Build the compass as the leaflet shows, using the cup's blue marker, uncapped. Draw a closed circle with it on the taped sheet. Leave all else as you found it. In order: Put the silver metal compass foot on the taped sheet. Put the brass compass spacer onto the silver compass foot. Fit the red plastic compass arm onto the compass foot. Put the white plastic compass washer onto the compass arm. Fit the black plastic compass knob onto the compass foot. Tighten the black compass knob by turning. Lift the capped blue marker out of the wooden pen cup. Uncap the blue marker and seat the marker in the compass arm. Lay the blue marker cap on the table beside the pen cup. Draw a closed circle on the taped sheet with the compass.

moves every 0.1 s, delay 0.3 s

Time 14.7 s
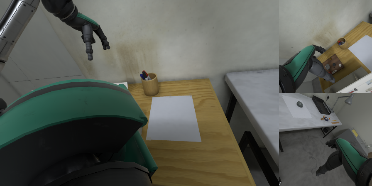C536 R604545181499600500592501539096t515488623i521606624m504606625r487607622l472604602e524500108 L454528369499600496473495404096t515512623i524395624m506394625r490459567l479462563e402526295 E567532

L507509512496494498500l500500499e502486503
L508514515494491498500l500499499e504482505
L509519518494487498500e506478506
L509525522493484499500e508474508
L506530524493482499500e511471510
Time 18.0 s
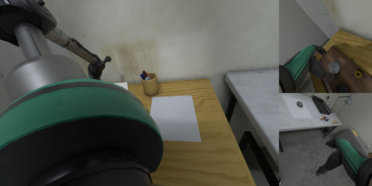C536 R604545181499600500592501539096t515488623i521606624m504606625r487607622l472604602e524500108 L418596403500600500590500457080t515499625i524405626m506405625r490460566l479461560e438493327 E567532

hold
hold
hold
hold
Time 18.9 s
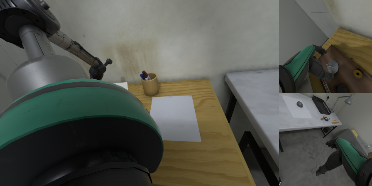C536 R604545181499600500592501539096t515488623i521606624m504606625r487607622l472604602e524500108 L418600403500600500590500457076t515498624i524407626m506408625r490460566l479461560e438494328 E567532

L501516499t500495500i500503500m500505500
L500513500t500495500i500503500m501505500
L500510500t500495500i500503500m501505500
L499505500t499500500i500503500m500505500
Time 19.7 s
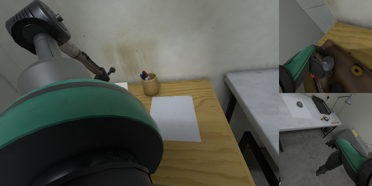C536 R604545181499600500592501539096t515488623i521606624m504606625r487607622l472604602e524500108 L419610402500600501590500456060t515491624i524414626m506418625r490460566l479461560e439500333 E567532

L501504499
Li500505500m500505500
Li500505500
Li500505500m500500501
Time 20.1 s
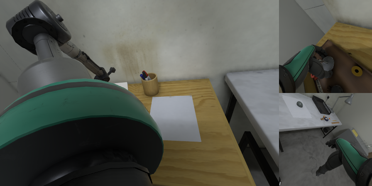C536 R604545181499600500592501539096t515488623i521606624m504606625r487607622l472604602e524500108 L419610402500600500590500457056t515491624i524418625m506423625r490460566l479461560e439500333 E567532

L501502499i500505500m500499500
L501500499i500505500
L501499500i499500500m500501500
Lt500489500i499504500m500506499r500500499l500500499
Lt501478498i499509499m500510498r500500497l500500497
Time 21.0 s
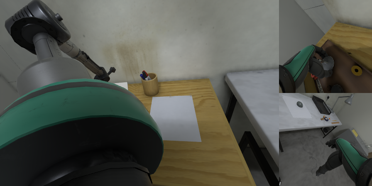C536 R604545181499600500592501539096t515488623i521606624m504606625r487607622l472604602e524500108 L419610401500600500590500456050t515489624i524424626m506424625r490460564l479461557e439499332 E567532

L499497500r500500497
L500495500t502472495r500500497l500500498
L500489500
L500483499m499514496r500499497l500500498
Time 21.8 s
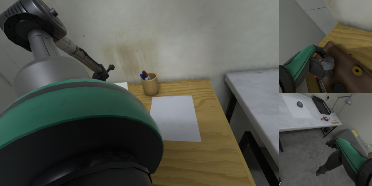C536 R604545181499600500592501539096t515488623i521606624m504606625r487607622l472604602e524500108 L419604401500600500590500456049t515489624i524424625m506425625r490459557l479460552e439495329 E567532

L537490489
L545491487500502500500r500498499l500499499
L549492485
L550493484500502499500
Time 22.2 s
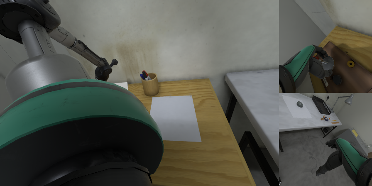C536 R604545181499600500592501539096t515488623i521606624m504606625r487607622l472604602e524500108 L430598398500600500590500456049t515489624i524424625m506425625r490459557l478459552e441490327 E567532

L550495484499502499500
L550498484499502500500
L551500484
L551501483500502499500
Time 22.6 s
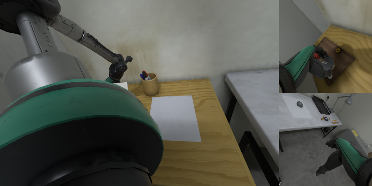C536 R604545181499600500592501539096t515488623i521606624m504606625r487607622l472604602e524500108 L452595391500600500588500453049t515489624i524424625m506425625r490457556l478458551e444487326 E567532

L550502483500502499500
L549503483500502500500
L549504483499502500500e514515516
L550506482499502499500e515519517
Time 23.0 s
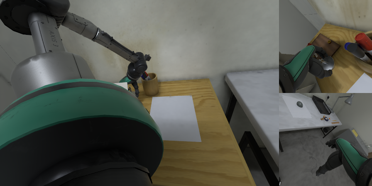C536 R604545181499600500592501539096t515488623i521606624m504606625r487607622l472604602e524500108 L474596384500600500587500451049t515489624i524424625m506425625r490457556l478458551e448490330 E567532

L550508482500502499500e515524519
L549510482500502499500e517529520
L547511482500502499500e520531519
L544512483e525527515
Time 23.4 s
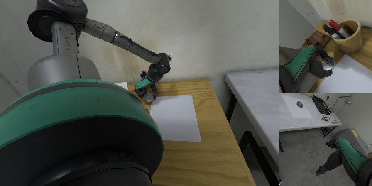C536 R603545181499600500592501539096t515488623i521606624m504606625r487607622l472604602e524500108 L495598376499600500586501448049t515489624i524424625m506425625r490457556l478458551e455498338 E567532

L537511486500501499500e529515509
L530511488
L519513493500502499500
L507516497
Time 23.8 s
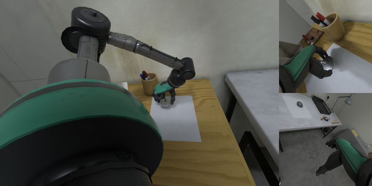C536 R603545181499600500592501539096t515488623i521606624m504606625r487607622l472604602e524500108 L513604369499600500585501447049t515489624i524424625m506425625r490457556l478458551e466509344 E567532

L501513499
L500508500
L500506500
L500504500
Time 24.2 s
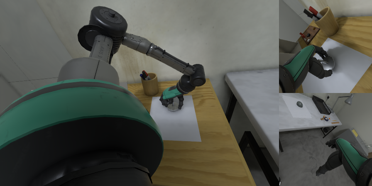C536 R603545181499600500592501539096t515488623i521606624m504606625r487607622l472604602e524500108 L518610367499600500584501446049t515489624i524424625m506425625r490457556l478458551e474510345 E567532

L500502500
hold
Lt502471495i498515497m500515496
hold
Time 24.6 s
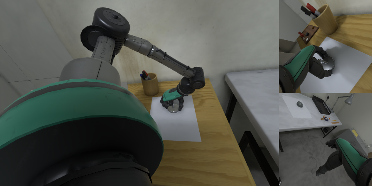C536 R604545181499600500592501539096t515488623i521606624m504606625r487607622l472604602e524500108 L518612367500600500584500446049t515489624i524424625m506425625r490457556l478458551e475511346 E567532

hold
Lt502474496i499512498m500512497r500500501l500500501
L500502500t501487499i499502500m500502499r500501502
Lt500502500i500490500m500490500r500502505l501502505
L500501500t500508500i500486500m500486500r500502509l501503507
L499495500t500509500i500486500m500485500l501502506
L499486500t500508500i500489499m500488500l500501504
L499478500t500503500i500497500m500496500r500500502
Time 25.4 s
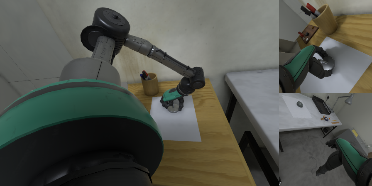C536 R603545181499600500592501539096t515488623i521606624m504606625r487607622l472604602e524500108 L519612367500600500584500446054t515489624i524420625m506420625r490459559l478460554e475511346 E567532

L500474499t501500500i500501500m500501500
L500472499t500499500m500503500
L500473500t500499500i500502500
L500476501
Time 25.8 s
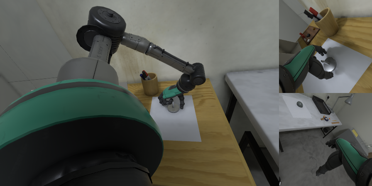C536 R603545181499600500592501539096t515488623i521606624m504606625r487607622l472604602e524500108 L518605367500600500584500446075t515498624i524408625m506407625r490459566l478461559e470509345 E567532

L499481500
L500489500
hold
hold
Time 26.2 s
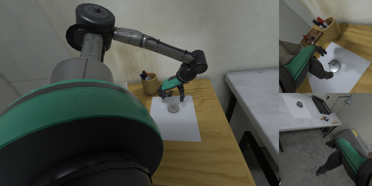C536 R603545181499600500592501539096t515488623i521606624m504606625r487607622l472604602e524500108 L518594367500600500584500446072t515497624i524410625m506410625r490459566l478461559e465506343 E567532

hold
L488497507500499500500t500497500i500503500m500503500
L475495514t500491500i500505500m500508500
L465494519500498500500t500495500i500505500m500505500e470497493
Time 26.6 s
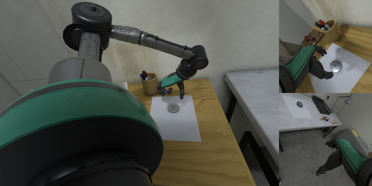C536 R603545181499600500592501539096t515488623i521606624m504606625r487607622l472604602e524500108 L518592367500600500584500446072t515497624i524410625m506410625r490459566l478461559e465506343 E567532

L459494522500498500500t500495500i500505500m500505500e474485488
L455494525500498500500t500496500i500505500m500504500e477478484
L453496526500498501500t500498500i500501500m500501500e482477483
L452498526500497501500t500490499i499505500m500505499r500500498l501499499
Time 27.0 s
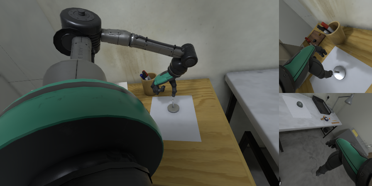C536 R603545181499600500592501539096t515488623i521606624m504606625r487607622l472604602e524500108 L507590373500600500585500447060t515491624i524415625m506416625r490459566l478461559e454504340 E567532

L453500527501497500500t499500500i500501500m500501500r500501500l501500500
L453502527501498500500t500491499i500506499m500506499r500500499l501500499
L453503526500498501500t500503500i501500500m500499500r500500501l500500501
L453504526500497501500
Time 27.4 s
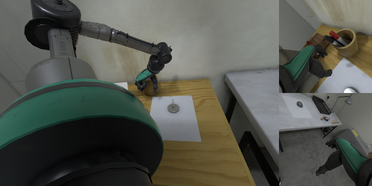C536 R604545181499600500592501539096t515488623i521606624m504606625r487607622l472604602e524500108 L487589385500600499587499450050t515485624i523419625m506420625r490459565l479461559e446496334 E567532

L454507526i500498501m500498501
L455509526501498500500
L456511526501498500500
L459512523501498501500
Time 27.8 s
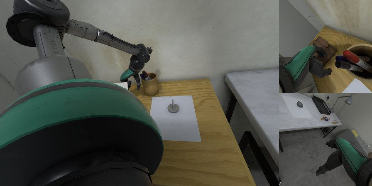C536 R604545181499600500592501539096t515488623i521606624m504606625r487607622l472604602e524500108 L467591397500600499588499453050t515485624i524420625m506420625r490460566l479461559e443495331 E567532

L463512520501498501500
L471509516
L480507512500499500500
L489503507
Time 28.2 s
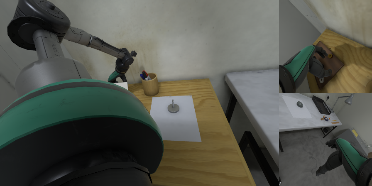C536 R604545181499600500592501539096t515488623i521606624m504606625r487607622l472604602e524500108 L448596407500600500590500456052t515487624i524420626m506420626r490460566l479461560e441499333 E567532

hold
hold
hold
hold
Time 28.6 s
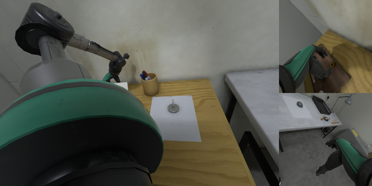C536 R604545181499600500592501539096t515488623i521606624m504606625r487607622l472604602e524500108 L440599412500600499590499457052t515487624i524420626m506420626r490460566l479461560e441502334 E567532

L500507500t500497501i500503500m500503500
L500514499t500494501i500505500m500505500
L500516499i500505500m500505500
L500515500t500495500i500506500m500505500
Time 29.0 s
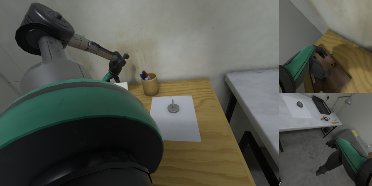C536 R604545181499600500592501539096t515488623i521606624m504606625r487607622l472604602e524500108 L441599412500600500590500457052t515487624i524420626m506420626r490460566l479461560e441502335 E567532

L500514500t500495500i500506500m500505500
L500513500t500495500i500506500m500505500
L500511500t500495500i500507500m500506500
L500508500t500495500i500507500m500505500
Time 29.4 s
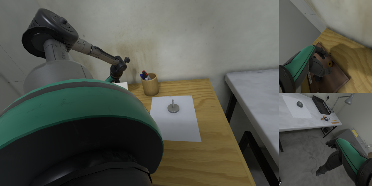C536 R604545181499600500592501539096t515488623i521606624m504606625r487607622l472604602e524500108 L441606412500600500590500457039t515480625i524427626m506427626r490460566l479461560e441506337 E567532

L501506499t500494500i500506500m500506500
Lt500494500i500507500m500506500
Lt500494499i500508499m500506499
L502506499t500494500i500509499m500506500
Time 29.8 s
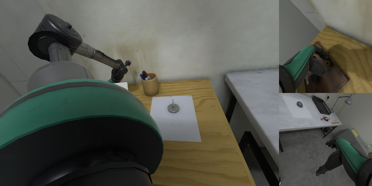C536 R604545181499600500592501539096t515488623i521606624m504606625r487607622l472604602e524500108 L440609412500600501590501457027t515475625i524433626m506433626r490460566l479461560e442508338 E567532

Lt500499500i499509499m500501500
Lt500498499i499504499m500501499
Lt500491497i498506498m500504498r500500499l500500499
Lt501483495i498509497m500507497r500500497l500500497
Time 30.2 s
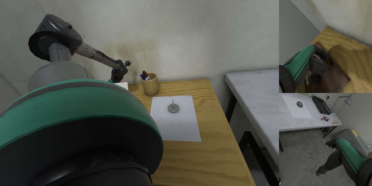C536 R604545181499600500592501539096t515488623i521606624m504606625r487607622l472604602e524500109 L440609412499600501590501457018t516471625i525437627m506438626r490460566l479461560e442508338 E567532

Lt501481494i498512496m500509496l501500497
L503503499r500500497
L503500499m499509496r500500497l501499498
L502499499l501500498
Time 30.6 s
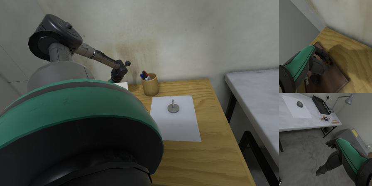C536 R604545181499600500592501539096t515488623i521606624m504606625r487607622l472604602e524500108 L440609412499600501590501457016t516469624i524437626m506438625r490460564l478461558e442508338 E567532

Lr500500497l500500498
Lr500500497l500500498
L500499500
L500498500m500508497r500499497l500499498
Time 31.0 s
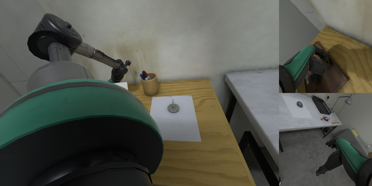C536 R604545181499600500592501539096t515488623i521606624m504606625r487607622l472604602e524500108 L441609412500600500590500457015t515469624i525438626m506439625r490460561l479460555e442507337 E567532

L500497500
L500492500
L500485500r499499499l500499499
L502479498
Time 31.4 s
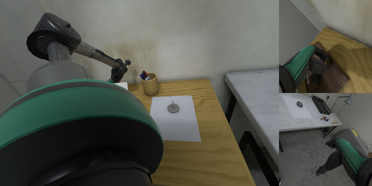C536 R604545181499600500592501539096t515488623i521606624m504606625r487607622l472604602e524500108 L441608412500600500590500457008t514465623i524441625m506441624r490459558l479460553e442507337 E567532

L507479496
L516481492500501500500r500499499
L525485486
L535486480500502500500
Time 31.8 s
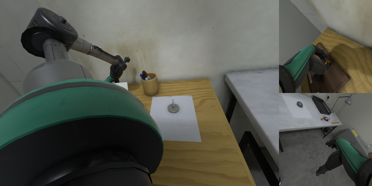C536 R604545181499600500592501539096t515488623i521606624m504606625r487607622l472604602e524500108 L441601411500600500590500457008t514465623i524442625m506442624r490458557l478459552e441502334 E567532

L541486476500502500500
L545487474500502500500
L546489474500502500500e508491499
L547491474500503500500
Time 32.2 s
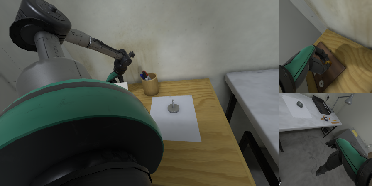C536 R604545181499600500592501539096t515488623i521606624m504606625r487607622l472604602e524500108 L454595404500600500589500455008t514465623i524442625m506442624r490458556l478459551e442496331 E567532

L547493473
L547496473499502500500
L547497473500503500500
L548499473500503500500
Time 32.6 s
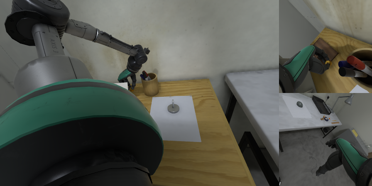C536 R604545181499600500592501539096t515488623i521606624m504606625r487607622l472604602e524500108 L474590393499600501588501452008t514465623i524442625m506442624r490458556l478459551e445494332 E567532

L548500473
L547503473499502499500e518523517
L545505474500503499500e520524516
L540505477500503500500e522521514
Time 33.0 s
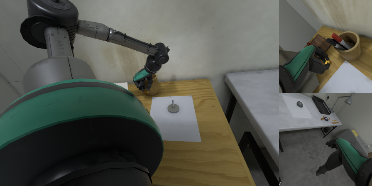C536 R604545181499600500592501539096t515488623i521606624m504606625r487607622l472604602e524500108 L494589381499600501586502449008t514465623i524442625m506442624r490458556l478459551e450501338 E567532

L534505482e524512510
L525504487500501499500
L517503490
L509500495
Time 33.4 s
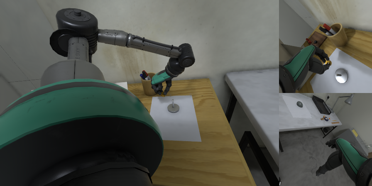C536 R603545181499600500592501539096t515488623i521606624m504606625r487607622l472604602e524500108 L512590370498600502584502446008t514465623i524442625m506442624r490458556l478459551e460508344 E567532

L503500498
hold
hold
hold
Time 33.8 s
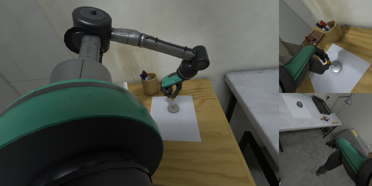C536 R603545181499600500592501539096t515488623i521606624m504606625r487607622l472604602e524500108 L519591366499600502584502446008t514465623i524442625m506442624r490458556l478459551e465508344 E567532

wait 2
L508499499499501499500
L518499497497500498500
L527500494496500496500
L534502492496500495500
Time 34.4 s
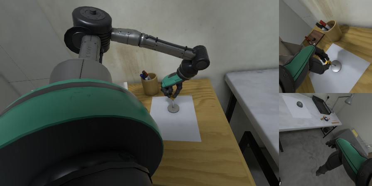C536 R604545181499600500592501539096t515488623i521606624m504606625r487607622l472604602e524500108 L520591366500600501584500445008t514465623i524442625m506442624r490458556l478459551e466507344 E567532

L536506492496500495500
L535511492495500495500
L532516493495500495500
L529519494495500495500
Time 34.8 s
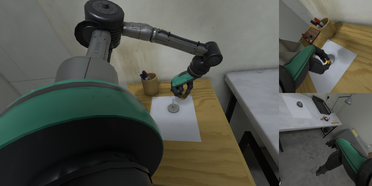C536 R603545181499600500592501539096t515488623i521606624m504606625r487607622l472604602e524500108 L534593363506600495583492445008t514465623i524442625m506442624r490458556l478459551e477506344 E567532

L523520495496500495500
L517520497497500496500
L510518498
L503517499
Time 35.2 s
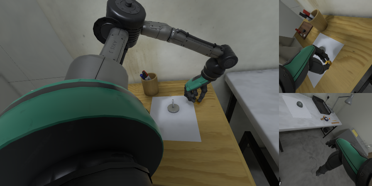C536 R603545181499600500592501539096t515488623i521606624m504606625r487607622l472604602e524500108 L547601360512599488583483447008t514465623i524442625m506442624r490458556l478459551e489508343 E567532

L500512500
L499508500
L500505500
L500504500
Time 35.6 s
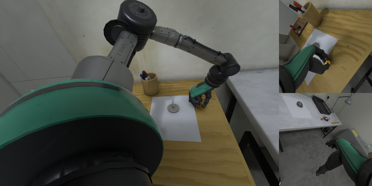C536 R603545181499600500592501539096t515488623i521606624m504606625r487607622l472604602e524500108 L549608359514598487583481447008t514465623i524442625m506442624r490458556l478459551e493511342 E567532

hold
hold
hold
Lt502489496i499505498m500503498
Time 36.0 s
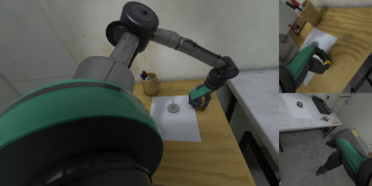C536 R604545181499600500592501539096t515488623i521606624m504606625r487607622l472604602e524500108 L550610359514598487582481447008t514465623i524442625m506442624r490458556l478459551e494512342 E567532

Lt502502499i500494500m500493500r500501502l500500501
Lt501516501i501483501m501482501r500502505l501502505
L500500500t501522502i502481501m501479502r500502509l501502507
Lt500520501i500484500
Lt500510500m500493500l500501504
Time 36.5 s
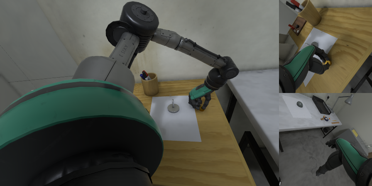C536 R604545181499600500592501539096t515488623i521606624m504606625r487607622l472604602e524500108 L549610359514598487582481447011t515465623i524439625m506439624r490458557l478459552e494512342 E567532

Lr500500502l500500502
hold
hold
hold
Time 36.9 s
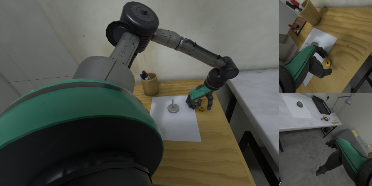C536 R604545181499600500592501539096t515488623i521606624m504606625r487607622l472604602e524500108 L550610359514598487582481447051t515486624i524421625m507420625r490460565l479461559e494512342 E567532

L500498500
L500495500
L500493500
L500491500501500501500
L500489499503500503500
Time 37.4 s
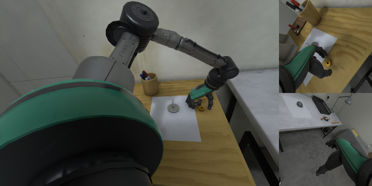C536 R604545181499600500592501539096t515488623i521606624m504606625r487607622l472604602e524500108 L550609359514598487582481447052t515487624i524420625m506420625r490460566l479461560e493511342 E567532

L501487498506500506500
L502486498508500509500
L502486499508500509500
L501490499506500506500
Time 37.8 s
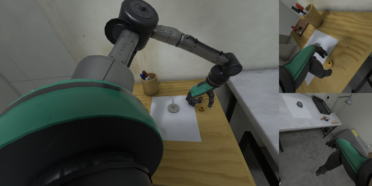C536 R604545181499600500592501539096t515488623i521606624m504606625r487607622l472604602e524500108 L550605359510599491583487446052t515487624i524420625m506420625r490460566l479461560e495509341 E567532

L500495500503500503500
hold
L500500500
hold
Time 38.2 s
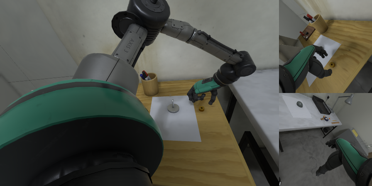C536 R603545181499600500592501539096t515488623i521606624m504606625r487607622l472604602e524500108 L550600359500600500584500445052t515487624i524420625m506420625r490460566l479461560e500507338 E567532

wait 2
L501507500t500494500i500505500m500505500
L502515500
L501518500i500505500m500505500
L500517500t500496500i500505500m500505500
